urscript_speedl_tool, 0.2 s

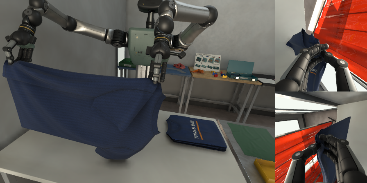R -517 177 623, -11 77 -63, 15 64 76, 4, tips 0 -9 142, 23 4 143, 0 12 146, -23 5 144. L 76 175 505, -13 77 -63, -16 -64 -75, 1, tips 0 7 144, 23 10 140, 0 -11 147, -23 -1 145. Base. Camera 645, 3 41 91, 100 -6 0

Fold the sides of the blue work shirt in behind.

speedl(in_tool([0.001, -0.112, -0.011, 0.33, 0.02, -0.03]), a=5) # right
rq_move(255) # right
set_thumb([0.000, 0.000, 0.000]) # right
set_index([0.000, -0.005, -0.001]) # right
set_middle([0.000, 0.000, 0.000]) # right
set_ring([0.000, 0.000, 0.000]) # right
speedl(in_tool([-0.004, 0.113, -0.014, -0.33, -0.02, -0.01]), a=5) # left
rq_move(255) # left
set_thumb([0.000, 0.000, 0.000]) # left
set_index([0.000, 0.000, 0.000]) # left
set_middle([0.000, 0.000, 0.000]) # left
set_ring([0.000, 0.000, 0.000]) # left
set_base([0.000, 0.000, 0.00])
